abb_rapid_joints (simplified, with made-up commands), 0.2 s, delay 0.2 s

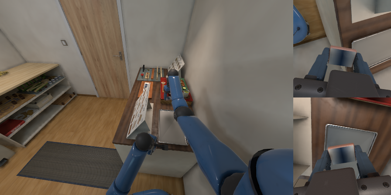R joints 7 61 50 0 -111 -13, 720 -301 1013, 0 0 -100, 10 -100 0, 53. L joints -47 8 126 0 -111 101, 375 -96 933, 27 -28 -92, 76 -53 38, 54. Torso joints 634. Base. Head -9 41. Camera 113 -15 1569, 75 -12 -65, -15 -99 0
T_ROB_R: MoveAbsJ [7.5,61.2,49.9,-0.1,-111.0,-13.1], v10, fine, tool0;
T_ROB_R: g_MoveTo 53.3;
T_ROB_L: MoveAbsJ [-46.6,8.1,126.0,-0.1,-111.2,100.9], v10, fine, tool0;
T_ROB_L: g_MoveTo 53.6;
Set_torso [634.2];
Set_base [0.0,0.0,0.0];
Set_head [-8.9,40.7];

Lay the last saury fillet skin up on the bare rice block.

T_ROB_R: MoveAbsJ [7.4,61.2,49.9,-0.1,-111.0,-13.1], v80, fine, tool0;
T_ROB_R: g_MoveTo 52.4;
T_ROB_L: MoveAbsJ [-46.5,8.1,126.1,0.0,-111.2,100.9], v150, fine, tool0;
T_ROB_L: g_MoveTo 52.8;
Set_base [17.5,86.1,-7.1];
